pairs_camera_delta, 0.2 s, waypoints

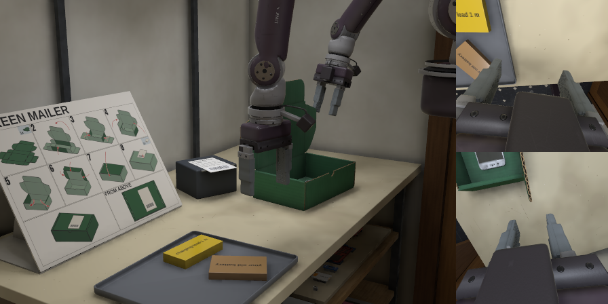R 274 -120 1603, -24 97 8, -75 -23 62, 44. L 74 61 1116, 1 97 25, 74 -18 65, 90. Base. Camera 455, 0 -97 -24

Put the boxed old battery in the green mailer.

R: position x=+0 y=+0 z=+0 rotation rx=+0.1 ry=+0.0 rz=-0.3 | L: position x=-39 y=+26 z=-97 rotation rx=-0.6 ry=-27.2 rz=-6.8 | base forward=+0 left=+0 turn_left=+0.0
